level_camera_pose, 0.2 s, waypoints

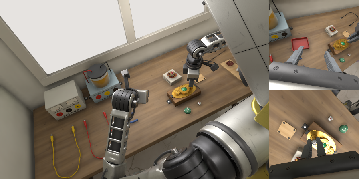R 177 659 550, 0 100 0, -24 0 -97, 15. L -72 563 443, 14 72 68, 98 -1 -20, 66. Base. Camera 737, -12 77 63, 99 16 0
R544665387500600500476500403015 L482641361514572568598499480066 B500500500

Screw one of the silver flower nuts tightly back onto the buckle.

R544667387500600500476500403000
